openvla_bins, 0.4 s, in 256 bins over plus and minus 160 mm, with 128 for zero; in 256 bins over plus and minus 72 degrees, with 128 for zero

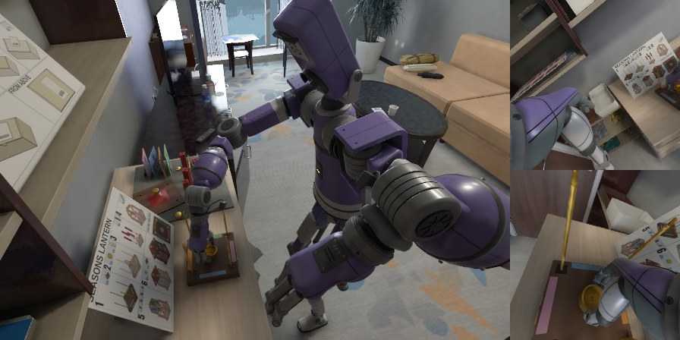R -162 292 981, 21 64 74, -26 77 -59, 41, tips 14 19 124, 24 75 125, 6 74 125, -10 40 63. L 85 196 434, 4 77 63, 97 -17 15, 96, tips 15 12 123, 21 -106 124, 4 -106 125, -13 -107 122. Base. Camera 893, -4 -77 -63

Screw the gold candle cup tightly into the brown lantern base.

128 127 129 131 186 175 70 128 129 128 128 127 128 128 126 128 128 129 125 128 128 128 128 128 128 255 128 128 128 128 128 128 128 128 128 128 128 128 128 128 128
